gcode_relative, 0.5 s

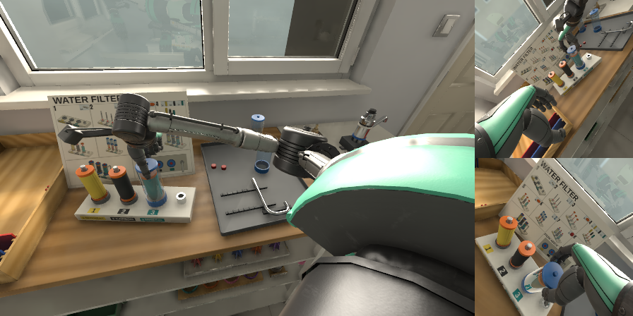R 531 -184 173, 0 0 -100, 92 -39 0, 53, tips 14 12 124, 24 81 125, 6 80 125, -10 42 56, -22 42 51. L 497 156 261, -1 -1 -100, -58 81 0, 50, tips 15 -14 124, 21 -79 125, 4 -79 125, -12 -80 122, -27 -82 109. Base. Head -45 37. Camera 94 -60 543, 52 -57 -64, -71 -70 5

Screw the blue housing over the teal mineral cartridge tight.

T1 G91 G1 X-1.0 Y-0.8 Z0.0 A-0.2 B0.5 C52.4 S61.0
T1 M100 (thumb) 0.2 -3.5 0.0
T1 M100 (index) 0.0 3.3 0.0
T1 M100 (middle) -0.2 3.5 0.0
T1 M100 (ring) 0.2 -2.6 6.6
T1 M100 (little) 0.2 -2.3 3.6
T2 G91 G1 X0.0 Y0.0 Z0.0 A0.0 B0.0 C0.0 S50.2
